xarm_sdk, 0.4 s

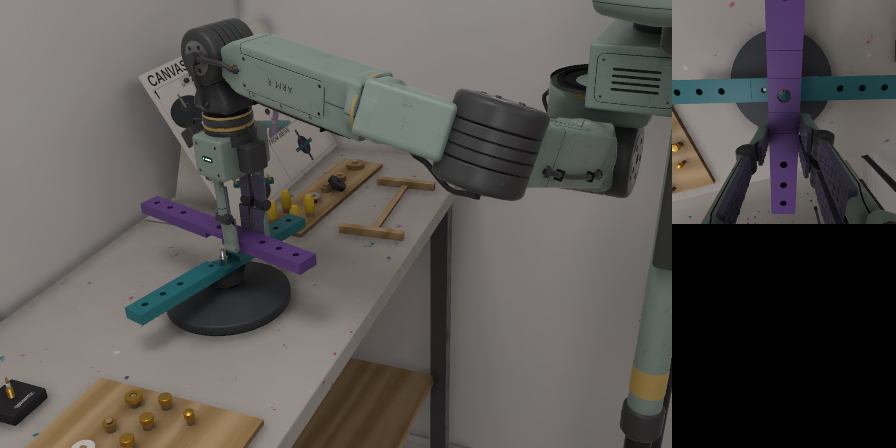R 617 288 123, 0 -1 -100, -18 -98 1, 31. Camera 37 1022 595, 45 -77 -45, -87 -49 -5
arm.set_servo_cartesian([617.2, 288.3, 123.0, 179.6, 0.2, -10.6])
arm.set_gripper_position(222)

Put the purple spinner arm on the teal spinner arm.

arm.set_servo_cartesian([617.5, 291.1, 115.6, 180.1, 0.0, -9.1])
arm.set_gripper_position(154)
